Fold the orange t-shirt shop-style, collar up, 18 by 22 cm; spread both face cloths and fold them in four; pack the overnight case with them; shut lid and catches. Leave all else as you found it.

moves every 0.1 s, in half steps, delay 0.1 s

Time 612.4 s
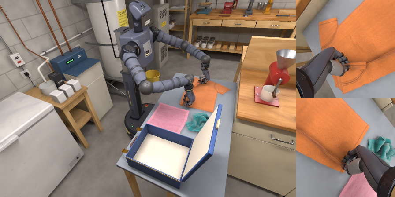C540 R554708477453585524576553461002t515541623i521557624m504559625r487554621l472556609e482646446 L599707537453585525425447539000t516459623i521443625m504444625r488447621l473445609e577649611

R502500500498500496500 L502500500498500496500
R504500500495500493500 L504500498495500493500t500499500i500501500m500499500r500499500l500499500
R506498499495500491500t500501500i500499500r500501500l500501500 L504500498495500491500t500503501i500499500m500498500r500495500l500495500
R506498497495500491500t500494501i500503500m500502500r500506500l500506500 L506500497495500489500t499508501i500496500m500495500r500491500l500494500
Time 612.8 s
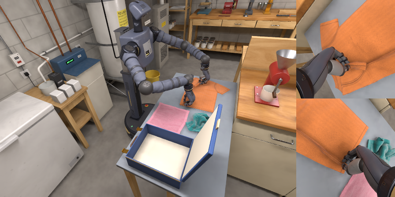C540 R555709476456587522577549460002t515541623i521557624m504559625r487554621l472557609e482646446 L600707537456587523423450540001t516459623i521443625m504443625r488447621l473445609e576649612

R504500498495500491500t500491502i500505501m500503501r500508500l500507500 L506500499495500491500t499510501i500494500m500495500r500491500l500494500
R504500498495500491500t500491502i500506501m500504501r500508500l500507500 L504500498495500491500t500507501i500496501r500495500l500494500
R504500500495500491500t500492501i500506501m500505501r500507500l500507500 L504500498495500491500t500506500i500495500m500495500r500495500l500493500
R504500500495500491500t500496500m500503500r500503500l500504500 L506500497495500489500t500504500r500496500l500494500
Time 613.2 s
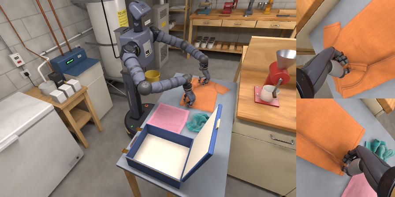C540 R556708476463591519581542459015t515532625i521562625m504562626r487563621l472564609e480646445 L601708536463591519419458542015t515468624i521438626m504438625r488438621l473437609e576650614

R506500499495500489500t500495500i500505500m500505500r500505500l501505500e493494495 L508500497495500489500t500505500i500495500m500495501r500494500l500494500
R506500499495500489500t500498500i500502500m500502500r500502500l501502500 L508500497493500489500r500496500
R508500497492500485500t500497500i500503500m500503500r500503500l500503500 L509502495490500485500t500503500i500497500m500497500r500497500l500497500e500500516
R509500495490500479500t500497500r500502500l500502500 L509502495490500479500t500503500i500497500m500497500r500498500l500497500e500500520
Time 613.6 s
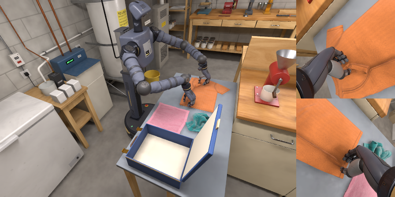C540 R558709475470594515584533457024t515528625i521567626m504567626r487567621l473569609e479645444 L603708535471594515416467544025t515473624i521433625m504433626r488432621l472430609e576650617

R509500495487500475500t500498500 L511502495487498475500l500498500
R508502497487500473500t500498500i500501500m500501500l500501500 L511502493487498475500t500502500r500498500l500498500
R510502497487500473500t500499500 L513502492487500475500
R512502497487500477500 L515502492487502475500
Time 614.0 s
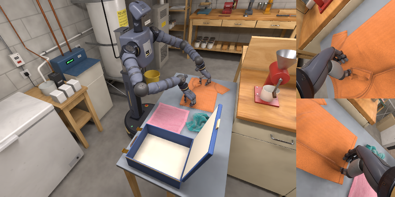C540 R561709474488599506588513455028t515525624i521568626m504568626r487569621l473571609e474647443 L607709533488599506412486545030t515476624i521431625m504431626r488430621l472428609e576651621

R513500494490500483500 L517502492490500481500
R513500494492500487500 L517502490493500489500
R515502492495500489500 L519500490495500491500
R515500492495500491500 L521498490495500491500
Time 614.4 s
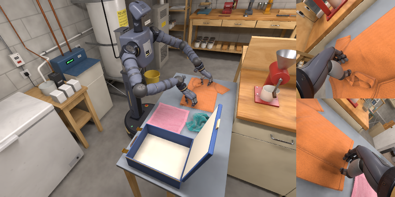C540 R564709473501600499589499454029t515525624i521569626m504569626r487569621l472571609e472649444 L611709531500600499411501546030t515476624i521431625m504430626r488429621l472428609e575653623

R517496490495500491500 L521496490495500491500
R519490490497500492500 L521490490495500491500
R523480487 L521480488498500496500
R527470487502500502500 L523470487502500504500
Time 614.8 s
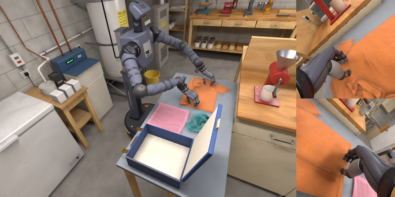C540 R568708470507600497589492455029t515525624i521569626m504569626r487569621l472571609e472650444 L616707529507600496411508546030t515476624i521431625m504430626r488429621l472428609e574654622

R528462485503500506500 L525464487505500507500
R530456482503500508500e528470499 L527460487505500507500e513468476
R530454482503500508500e530468499 L527456487503500506500e513466476
R528458485503500508500 L523458489503500506500
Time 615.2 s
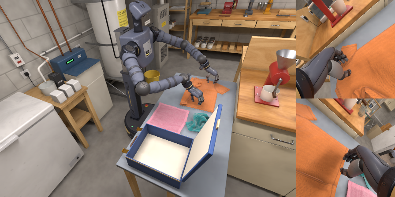C540 R575698467502600499589498454029t515525624i521569626m504569626r487569621l472571609e479644444 L622698526502600499411502546031t515476624i521431625m504430626r488429621l472428609e577647616

R517474490502500504500 L513474492
hold
hold
hold
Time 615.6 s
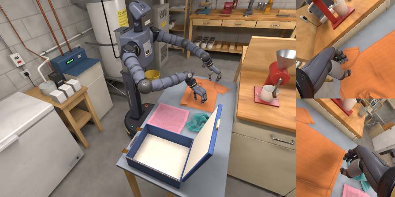C540 R577695465500600500589500454029t515525624i521569626m504569626r487569621l472571609e481642444 L623695525500600500411500546031t515476624i521431625m504430626r488429621l472428609e578645614

L476500519502506502500t500503500i500497500m500497500r500497500l500497500
L454500536502514504500t500504500i500496500m500496500l500496500
L445500545502516504500t500506500i500494500m500494500r500495500l500495500
L445500545502516504500t500503500i500497500m500497500r500497500l500497500
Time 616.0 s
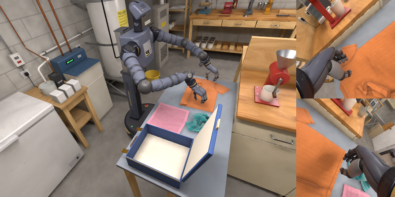C540 R577695465500600500589500454029t515525624i521569626m504569626r487569621l472571609e481642444 L617695529499600501414498552036t515479624i521427625m504427626r488427621l472425609e578646619

L444498543502518504500t500506500i500495500m500495500r500495500l500495500
L444498541503518506500t501503500i500497500m500497500r500497500l500497500e496492553
L444500541503516506500t501506500i500494500m500494500r500494500l500494500e496488549
L446500540504516504500t500503500i500497500m500497500r500497500l500497500
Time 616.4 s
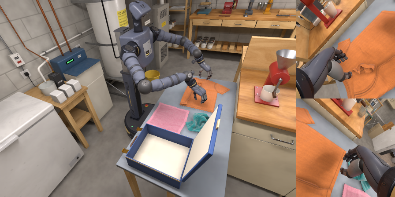C540 R577695465500600500589500454029t515525624i521569626m504569626r487569621l472571609e481642444 L605695539496600503422495562047t515484624i521422625m504422626r488422621l472420610e577645632

L448500538504518504500t500506500i500494500m500494500r500494500l501496500
L452502536503518506500t500503500i500497500m500497500r500497500l500498500
L459506529503514506500t500505500i500495500m500495500r500495500l500495500
L465510524502512504500l500497500
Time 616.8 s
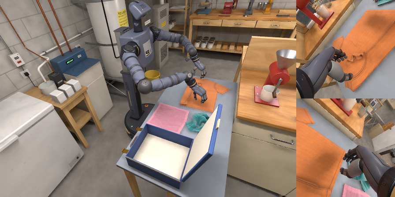C540 R577695465500600500589500454029t515525624i521569626m504569626r487569621l472571609e481642444 L594695547494600506430492571057t515489624i521417625m504417626r488416622l472415610e575644641

L468514518504512504500t500505500i500496500m500496500r500496500l500497499
L470514516504512504500l500498499
L471514513502512502500t500504500i500497500m500497500r500497500l500497499
L474514515502512502500t500504500i500497500m500497500r500497500l501499500
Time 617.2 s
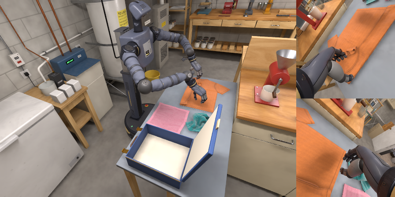C540 R577695465500600500589500454029t515525624i521569626m504569626r487569621l472571609e481642444 L587698551493599509437488577066t515494624i521413625m504413626r488412622l472411609e573644646

L475514513502512502500i499497500m500497500r500497500l501499500
L477514511502510502500l500498499
L485516506502506502500i500499500
L492518503
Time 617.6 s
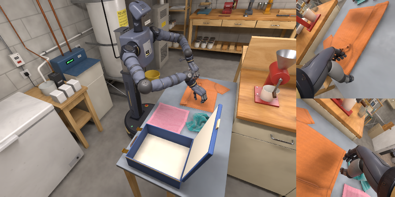C540 R577695465500600500589500454029t515525624i521569626m504569626r487569621l472571609e481642444 L582701553492599511443487581072t515497624i521410626m504410626r488409622l473409609e572645648

L496518500
L498518500
L500518500
L502518498
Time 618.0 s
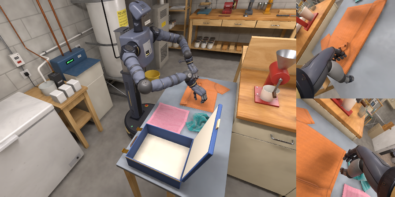C540 R577695465500600500589500454029t515525624i521569626m504569626r487569621l472571609e481642444 L581705553492599512444486581073t515497624i521410626m504410626r488409622l473411609e571646648

L502516496
L503514494
L507510489
L510504485
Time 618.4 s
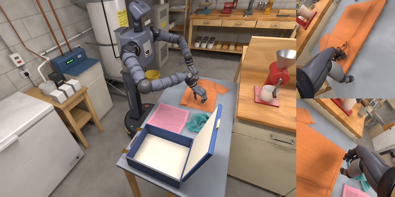C540 R577695465500600500589500454029t515525624i521569626m504569626r487569621l472571609e481642444 L582708552492599512444486581073t515497624i521410626m504410626r488409622l473411609e571648648

L512500481
L514500478e510496479
L514500478
L516500480
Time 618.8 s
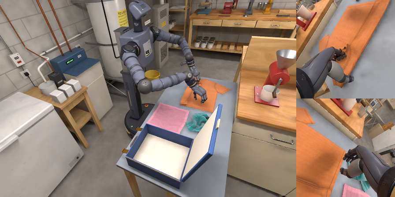C540 R577695465500600500589500454029t515525624i521569626m504569626r487569621l472571609e481642444 L585709548492599512444486581073t515497624i521410626m504410626r488409622l473411609e572649643

L514500478
L514500478
L514500478
L514500478
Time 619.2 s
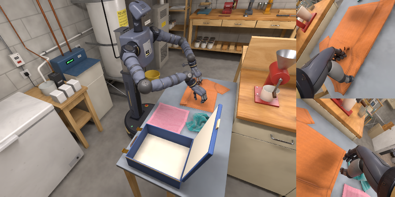C540 R577695465500600500589500454029t515525624i521569626m504569626r487569621l472571609e481642444 L588709543492599512444486581073t515497624i521410626m504410626r488409622l473411609e573649639

L514498478
L516498480
L516500480
L514500478
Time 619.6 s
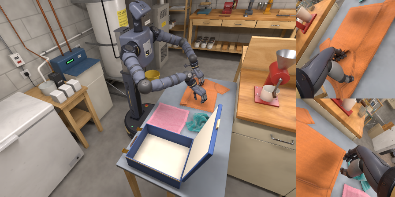C540 R577695465500600500589500454029t515525624i521569626m504569626r487569621l472571609e481642444 L591709538492599512444486581073t515497624i521410626m504410626r488409622l473411609e575649633

L514500478
L514500478
L514500478
L514498478
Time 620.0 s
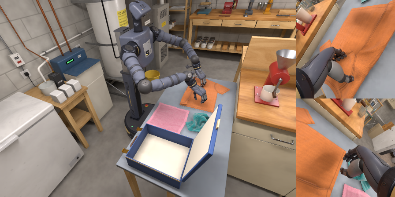C540 R577695465500600500589500454029t515525624i521569626m504569626r487569621l472571609e481642444 L594709534492599512444486581073t515497624i521410626m504410626r488409622l473411609e575650629

L516498478
L516498478
L516496480
L518492480t500499500r500502500l499499500
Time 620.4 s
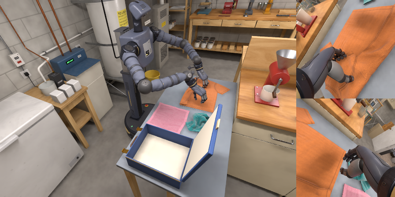C540 R577695465500600500589500454029t515525624i521569626m504569626r487569621l472571609e481642444 L597709530492599512444486581073t515497624i521410626m504410626r488409622l473411609e576650624

L522482481498492498500t500495500i500502500m500501499r500506500l499502500
L526472483496484496500t500497500i500503500m500503500r500503500l499499500
L528466485495480494500t500496500i500502500m500501500r500504500l500502500
L529462487496478496500t500494500i500503500m500502500r500503500l500503500e509482487
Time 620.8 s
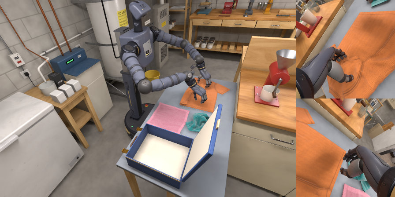C540 R577695465500600500589500454029t515525624i521569626m504569626r487569621l472571609e481642444 L602704526493599509437488577068t515494624i521412626m504411625r488413622l472411609e577649620

L529460487496478496500t500499500i499500500
L529462487496482496500t500495500i500503500m500502500r500499500l500499500
L517476492498488496500t500501500i500502500m500502500
Lt500501500m500502500
